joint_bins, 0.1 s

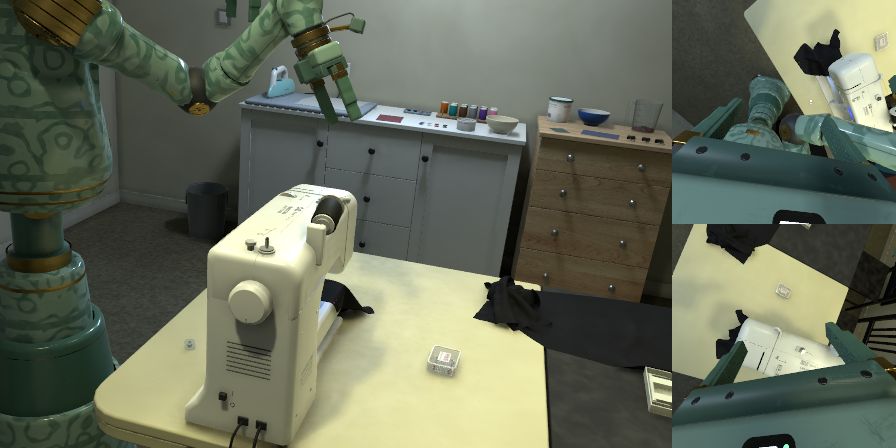R joints 58 -23 39 114 -7 -135 -4, 469 -401 461, 33 -32 -88, -19 -94 27, 110. L joints 126 -5 -97 68 -93 115 -146, 405 -79 606, 0 0 -100, 0 -100 0, 110. Torso joints 469. Camera -127 -1390 679, 49 80 -34, 87 -49 8

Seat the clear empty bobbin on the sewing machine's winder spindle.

118 133 117 130 140 123 142 255 128 127 128 127 128 128 128 255 128
